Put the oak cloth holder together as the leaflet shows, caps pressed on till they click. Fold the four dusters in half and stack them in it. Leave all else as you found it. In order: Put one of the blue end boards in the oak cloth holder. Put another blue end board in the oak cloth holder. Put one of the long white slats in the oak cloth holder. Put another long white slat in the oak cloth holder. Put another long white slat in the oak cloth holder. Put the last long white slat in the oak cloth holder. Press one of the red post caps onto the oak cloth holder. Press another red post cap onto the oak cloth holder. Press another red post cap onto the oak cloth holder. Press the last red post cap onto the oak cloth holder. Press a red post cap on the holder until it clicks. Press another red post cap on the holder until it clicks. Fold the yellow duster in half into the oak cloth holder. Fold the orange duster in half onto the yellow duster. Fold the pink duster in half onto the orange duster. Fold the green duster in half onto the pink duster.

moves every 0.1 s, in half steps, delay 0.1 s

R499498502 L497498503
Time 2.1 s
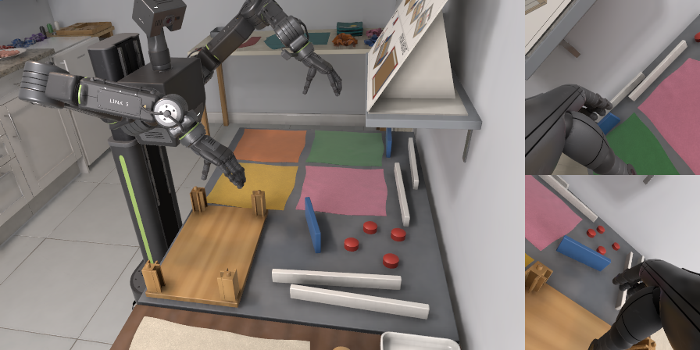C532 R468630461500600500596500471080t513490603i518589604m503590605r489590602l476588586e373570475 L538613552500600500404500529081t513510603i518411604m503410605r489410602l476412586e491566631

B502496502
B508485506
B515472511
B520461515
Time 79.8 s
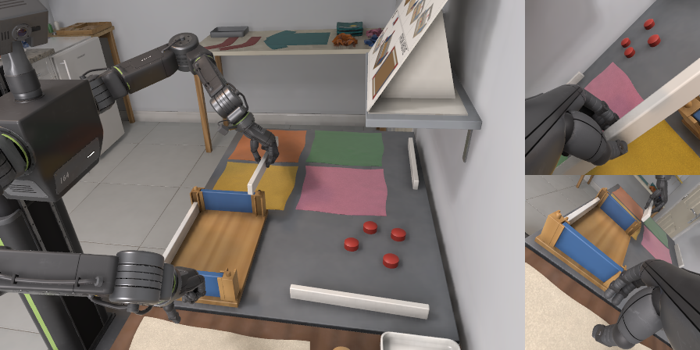C532 R455646378500600501528499596033t512516604i520562606m506562605r491534555l482532550e377591359 L492646505500600500402500521009t512472605i519452606m505450605r491464547l482465543e434582576

hold
R498498499 Lt505482494i499510496
hold
hold
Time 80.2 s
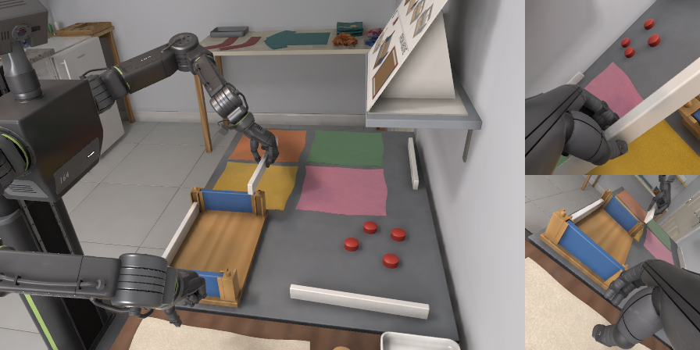C532 R455646377500600500526500597033t512516604i520562606m506562605r491534555l482532550e379591360 L492646505500600500402500521009t512472605i520451606m505450605r491464547l482465543e434582576

L496498489500500503500
L493498474
L490498451502500507500
L487500436502498510500t502482493
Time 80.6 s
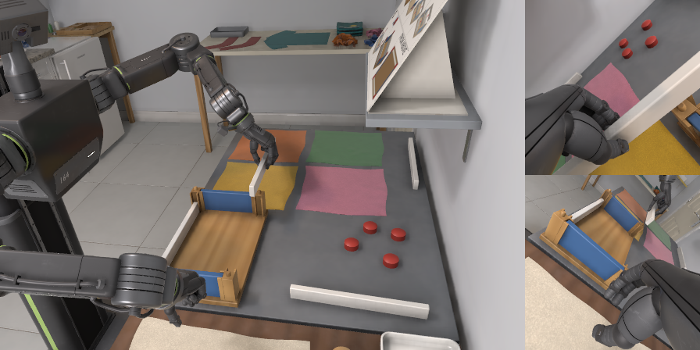C532 R455646377500600500526500597033t512516604i520562606m506562605r491534555l482532550e379591360 L492646502498600500402498521009t513472605i520451606m505450605r491464547l482465543e435582574

L485500426502498510500
L483500425502498510500e531490430
R497498503 L485500426501498511500e528490427
L485498426501498511500
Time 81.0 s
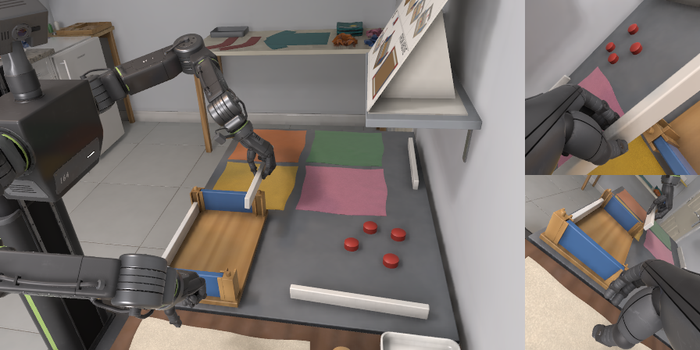C532 R455646376500600500526500597033t512516604i520562606m506562605r491534555l482532550e379591360 L489646491493600502402492520009t513472604i520451606m505450605r491464547l482465543e441581563

L485498426501498511500
L485498426502500510500
L485500426502500510500
L484500428501498511500
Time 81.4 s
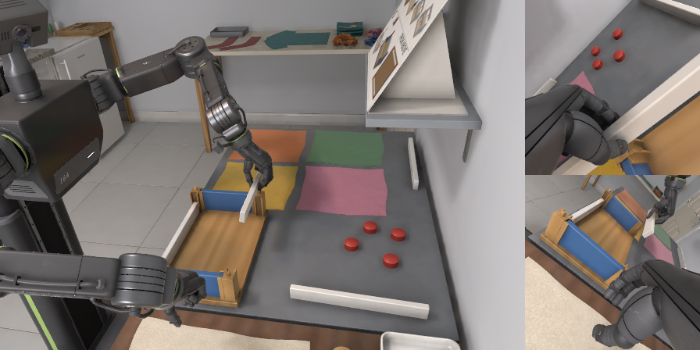C532 R455646377500600500526500597033t512516604i520562606m506562605r491534555l482532550e379591360 L486646476484599503403484518009t513472604i520451606m505450605r491464547l482465543e445580550

L485500426501498511500e511506422
L485500426501498511500e507504421
L485500426502500510500
L484500428502500510500
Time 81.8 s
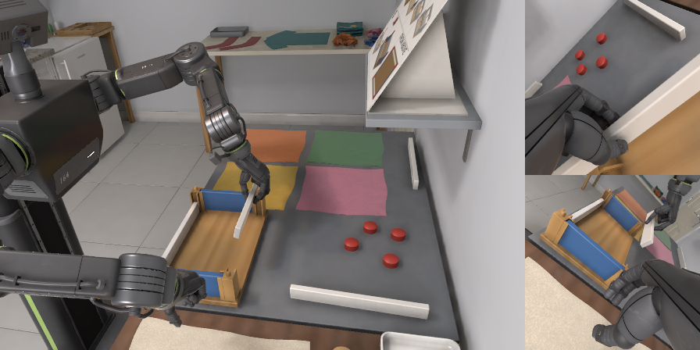C532 R455646377500600500526500597033t512516604i520562606m506562605r491534555l482532550e379591360 L484646462477597505404476517009t513472604i520451606m505450605r491464547l482465543e447581537

L485502429502498510500
L487504433501498511500
L489510450501498508500
L494514472501500506500
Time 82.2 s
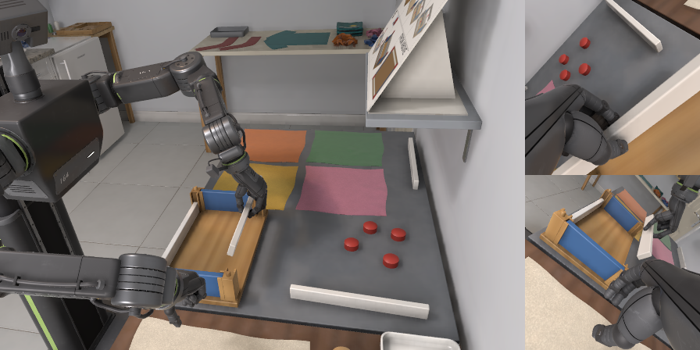C532 R455646376500600500526500597033t512516604i520562606m506562605r491534555l482532550e379591360 L481647449470595506406469516009t513472604i520451606m505450605r491464547l482465543e446584523

L497518488499500504500
L498516496499500504500
L498512499
L500508500
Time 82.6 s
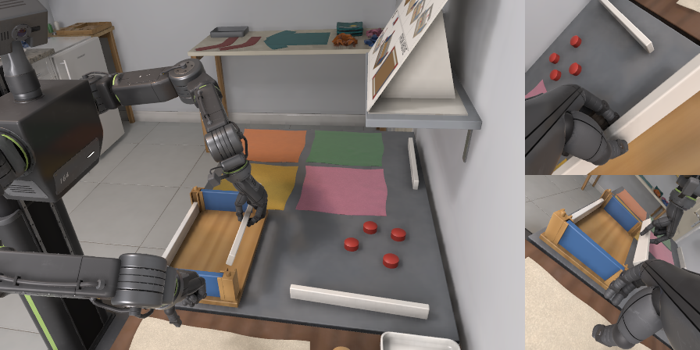C532 R455646377500600500526500597033t512516604i520562606m506562605r491534555l482532550e379591360 L481650446467594507407466515009t513472604i520451606m505450605r491464547l482465543e446587518

hold
L499500502
L497500503500500500500
hold
hold
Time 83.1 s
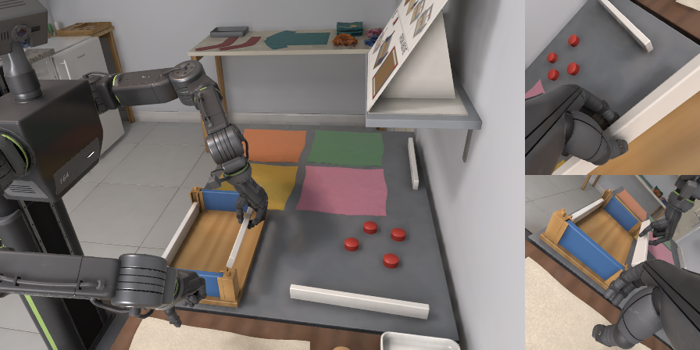C532 R455646376500600500526500597033t512516604i520562606m506562605r491534555l482532550e379591360 L481651446467594507407466515009t513472604i520451606m505450605r491464547l482465543e446588517

hold
hold
L499496504
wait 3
L497500503
hold
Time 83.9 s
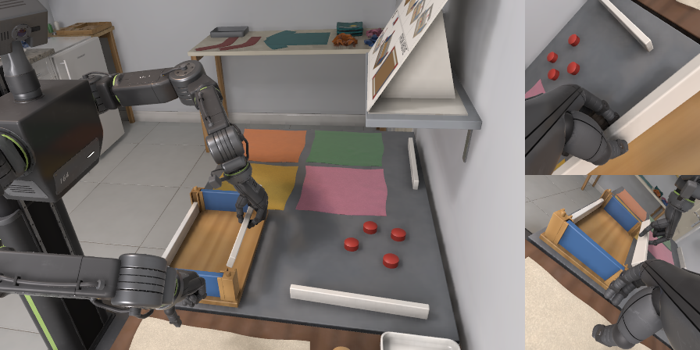C532 R455646377500600500526500597033t512516604i520562606m506562605r491534555l482532550e379591360 L481651446466594507407466515009t513472604i520451606m505450605r491464547l482465543e446588517

L497504503
L497504503
L496506502
L496506502500502500500
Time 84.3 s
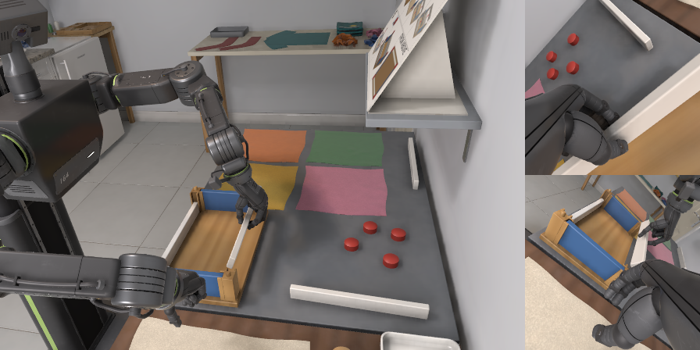C532 R455646377500600500526500597033t512516604i520562606m506562605r491534555l482532550e379591360 L481652446466594507407466515009t513472604i520451606m505450605r491464547l482465543e446588518

L496506502
L496504502
L499502502
L500502503
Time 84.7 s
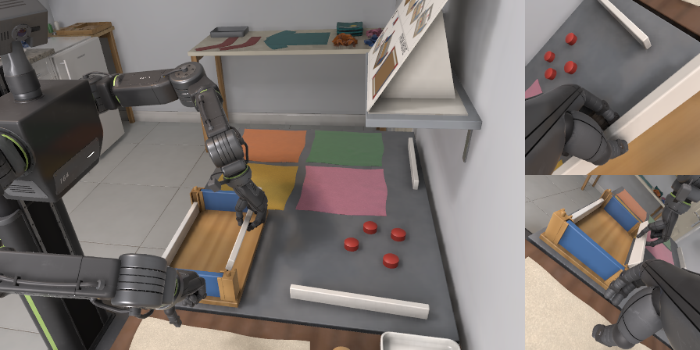C532 R455646377500600500526500597033t512516604i520562606m506562605r491534555l482532550e379591360 L480653446466594507407466516009t513472604i520451606m505450605r491464547l482465543e446589517

L502500501
L502500501
L502500501
L502500501
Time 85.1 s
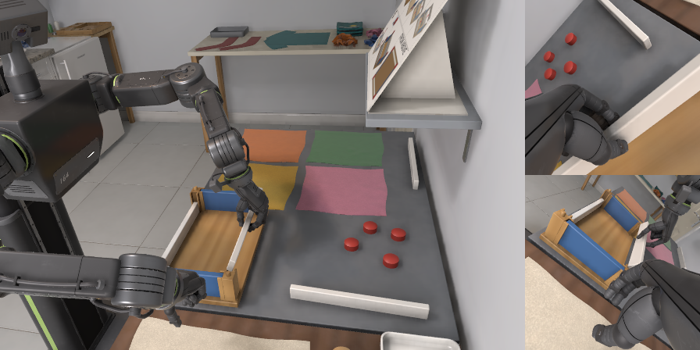C532 R455646377500600500526500597033t512516604i520562606m506562605r491534555l482532550e379591360 L481654446466594507407466516009t513472604i520451606m505450605r491464547l482465543e446589517

hold
L500498503
L500498503
hold
hold
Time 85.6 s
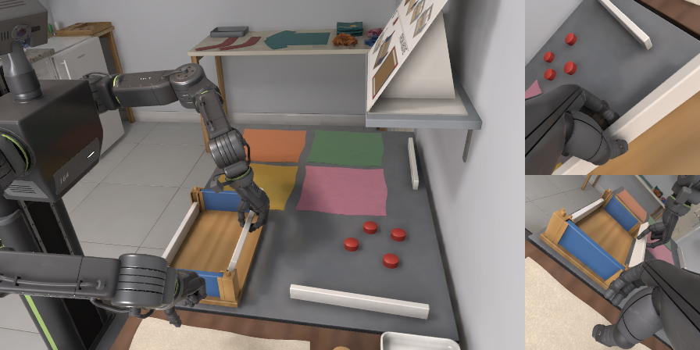C532 R455646377500600500526500597033t512516604i520562606m506562605r491534555l482532550e379591360 L481654446466594507407466516009t513472604i520451606m505450605r491464547l482465543e446590517

L499500502501500498500
L499500502501500496500
L496500502499500492500e500492497
L496500502499500489500
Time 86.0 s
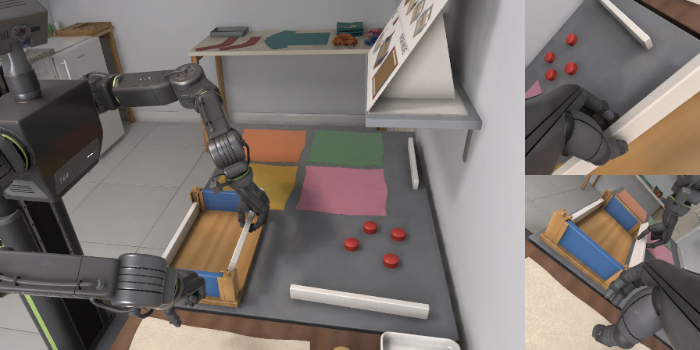C532 R455646377500600500526500597033t512516604i520562606m506562605r491534555l482532550e379591360 L481654446468594508407467516009t513472604i520451606m505450605r491464547l482465543e446590516

L496500502499500489500
L496500502499500489500
L496500502497500488500
L495500503497500488500
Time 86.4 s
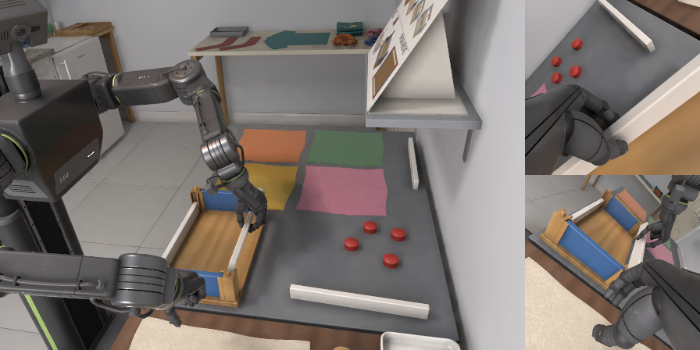C532 R455646377500600500526500597033t512516604i520562606m506562605r491534555l482532550e379591360 L481655446475596507405474516009t513472604i520451606m505450605r491464547l482465543e446588517

L495500503496500489500
L495500503498500490500
L495500503499502489500
L495500503497502488500
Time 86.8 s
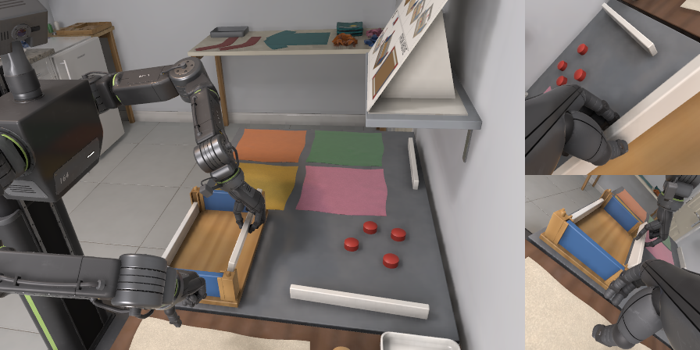C532 R455646377500600500526500597033t512516604i520562606m506562605r491534555l482532550e379591360 L481655446481598505403481517009t513472604i520451606m505450605r491464547l482465543e446586519

L496500502497500488500
L496500502497500488500
L495502503499500489500
L495502503498500490500
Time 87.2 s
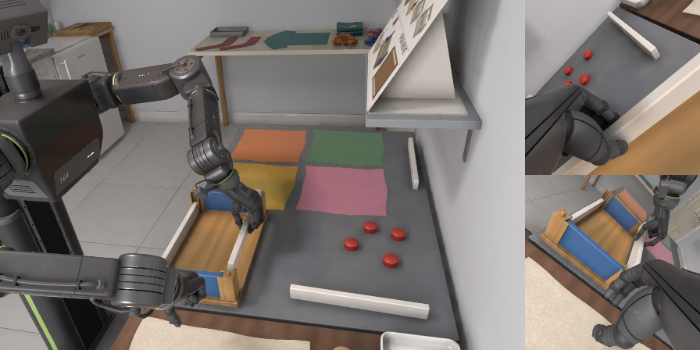C532 R455646377500600500526500597033t512516604i520562606m506562605r491534555l482532550e379591360 L481655446488599504402488517009t513472604i520451606m505450605r491464547l482465543e446585520

L495504503496500489500e498492499
L495504503497500488500
L495504503497500488500
L496502502499500489500
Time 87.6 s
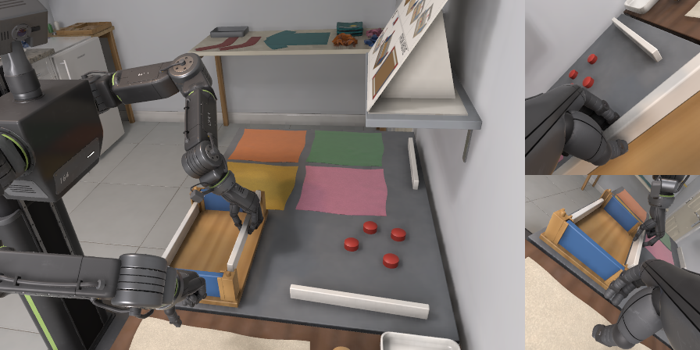C532 R455646377500600500526500597033t512516604i520562606m506562605r491534555l482532550e379591360 L480656446497600502402496517009t513472604i520451606m505450605r491464547l482465543e446584520

L496502502498500490500
L496502502499500492500
L496502505498500493500
hold
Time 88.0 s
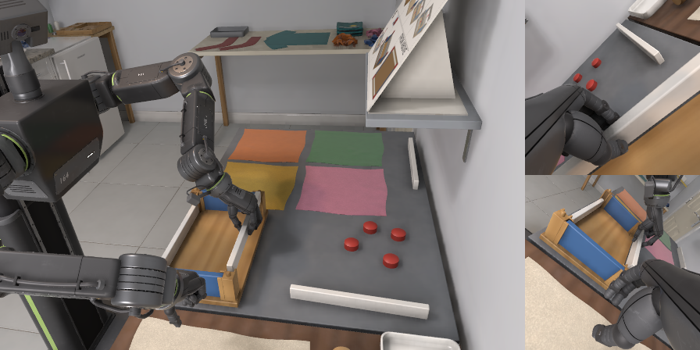C532 R455646377500600500526500597033t512516604i520562606m506562605r491534555l482532550e379591360 L480657446502600501402502518009t513472604i520451606m505450605r491464547l482465543e446584520

L497500503500500497500
hold
hold
L499502502
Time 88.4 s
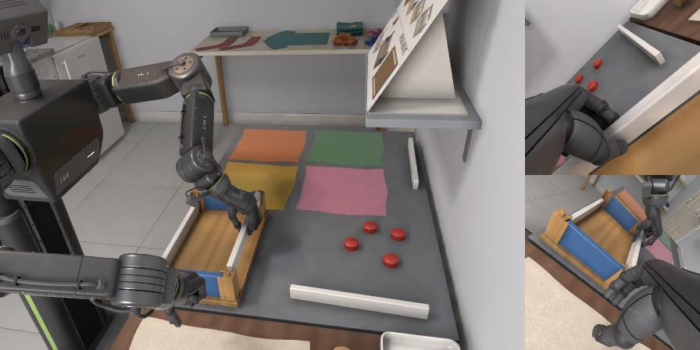C532 R455646377500600500526500597033t512516604i520562606m506562605r491534555l482532550e379591360 L480658446504600501402504518009t513472604i520451606m505450605r491464547l482465543e446584520

L499506502
L499510502
L499514502
L499518502498500499500
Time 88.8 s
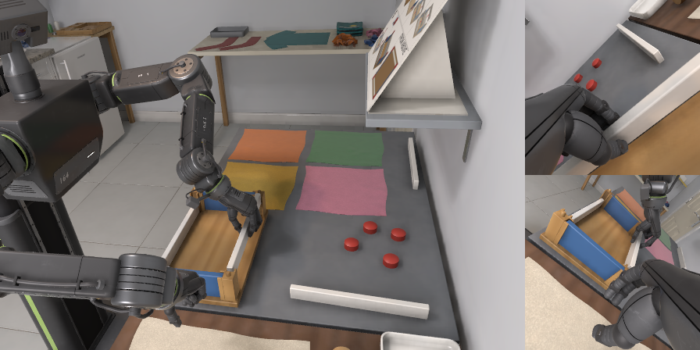C532 R455646377500600500526500597033t512516604i520562606m506562605r491534555l482532550e379591360 L480659446504600501402504518009t513472604i520451606m505450605r491464547l482465543e446585520

L499518502
L497518503
L496518502e503524500
L496518502e504532501
